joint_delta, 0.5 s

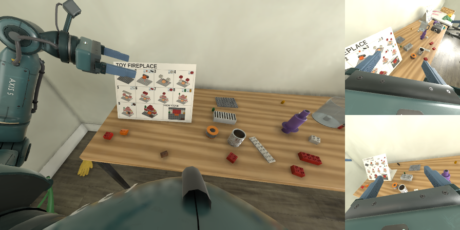R joints -18 44 67 129 -77 73 -12, 351 -404 335, 86 45 -22, 43 -89 -14, 110. L joints 42 51 -4 119 -84 77 -13, 455 199 350, 48 -76 -43, -86 -52 -3, 110. Torso joints 309. Base. Camera 109 11 499, 70 10 -71, 14 -99 0

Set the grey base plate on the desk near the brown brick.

R500500500501500500500500 L500500500499500500500500 B545458670
